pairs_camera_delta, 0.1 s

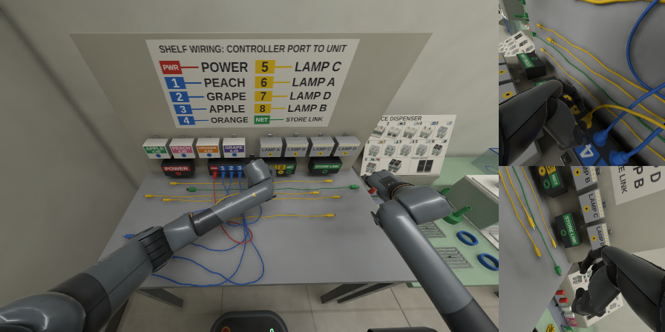R 453 87 590, 52 38 76, -24 -79 56, 16, tips 17 24 107, 26 68 109, 6 44 75, -13 41 67. L 42 38 753, -37 -8 92, -91 -18 -38, 9, tips 16 -27 108, 25 -61 109, 6 -45 64, -14 -43 57. Base. Camera 616, 0 -71 -70

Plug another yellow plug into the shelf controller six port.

R: position x=+0 y=+0 z=+0 grip=+1 thumb thumb_x=+0 thumb_y=-1 thumb_z=+0 index index_x=+0 index_y=+0 index_z=+0 middle middle_x=+0 middle_y=+0 middle_z=+0 ring ring_x=+0 ring_y=+0 ring_z=+0 | L: position x=+9 y=+0 z=-31 rotation rx=+0.0 ry=-0.1 rz=+0.0 grip=+8 thumb thumb_x=+1 thumb_y=+5 thumb_z=+1 index index_x=+1 index_y=-8 index_z=+0 middle middle_x=+0 middle_y=+2 middle_z=+7 ring ring_x=+0 ring_y=+0 ring_z=+6 | base forward=+0 left=+0 turn_left=+0.0
